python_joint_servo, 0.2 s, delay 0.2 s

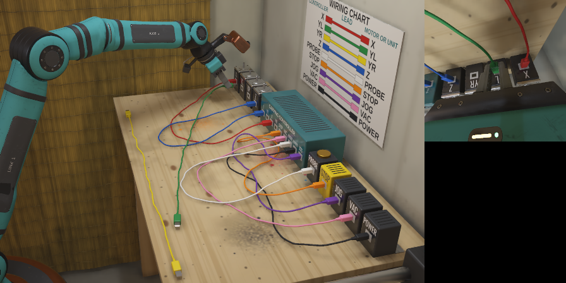R joints -37 24 78 -21 49 40, 853 516 904, 55 7 -83, -12 99 0, 16. Camera 518 -1137 1587, 15 87 -48, 99 -17 0
arm.servo_j([-0.642, 0.422, 1.356, -0.368, 0.863, 0.690])
arm.gripper.move(0.016)

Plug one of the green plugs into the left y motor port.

arm.servo_j([-0.639, 0.448, 1.347, -0.397, 0.856, 0.725])
arm.gripper.move(0.000)
